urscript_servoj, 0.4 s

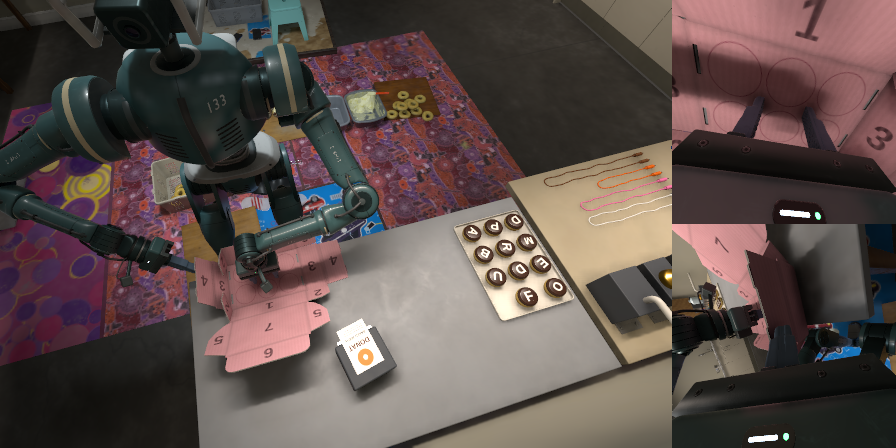R joints 3 75 -47 134 66 -23 54, 293 -145 110, 30 72 -63, -2 -66 -76, 0. L joints 57 22 -95 105 55 -82 89, 329 33 15, 0 0 -100, 3 -100 0, 54. Torso joints 422. Base. Camera 703 184 946, -47 9 -88, 23 97 -2
servoj([0.0535, 1.3126, -0.8201, 2.3425, 1.1459, -0.4005, 0.9341]) # right
rq_move(255) # right
servoj([0.9956, 0.3872, -1.6617, 1.8352, 0.9671, -1.4304, 1.5452]) # left
rq_move(130) # left
set_torso([0.422])
set_base([0.000, 0.000, 0.0000])

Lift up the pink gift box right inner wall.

servoj([0.4214, 1.1707, -0.8337, 2.2815, 1.5376, -0.8991, 0.8583]) # right
rq_move(162) # right
servoj([1.0005, 0.4090, -1.6506, 1.8558, 0.9734, -1.4388, 1.5593]) # left
rq_move(129) # left
set_base([0.000, 0.000, -0.0001])
